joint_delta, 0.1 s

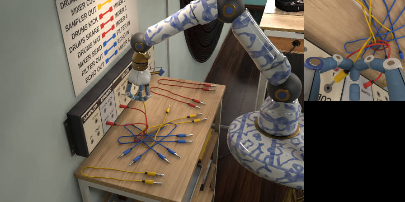R joints 3 32 15 88 -11 55 -85, 589 71 152, 11 1 -99, -19 98 -1, 0, tips 0 -11 133, 6 5 132, -4 3 133. Torso joints 582. Base. Camera 90 1079 896, 33 -76 -56, -93 -37 -5

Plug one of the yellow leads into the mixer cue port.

R495518498468495517499499t500507495i491494493m509494492 B500500500
